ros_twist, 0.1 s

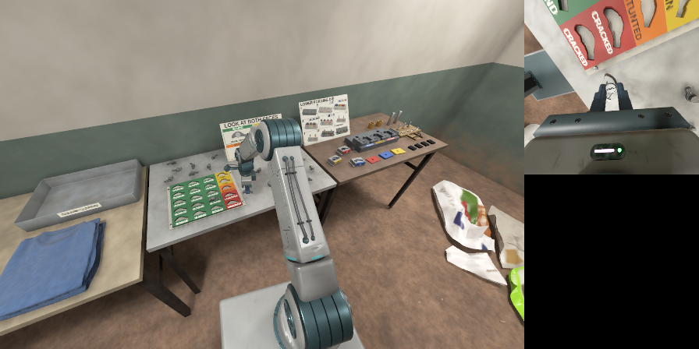R 634 50 62, 0 0 -100, 98 -17 0, 19. Base. Camera 4 130 756, 71 -18 -68, -24 -97 0

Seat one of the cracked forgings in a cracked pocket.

twist: {linear: {x: -0.037, y: 0.164, z: 0.018}, angular: {x: 0.00, y: 0.04, z: 0.69}}
gripper: {position: 0.000}
cmd_vel: {linear: {x: 0.000, y: 0.000}, angular: {z: 0.00}}
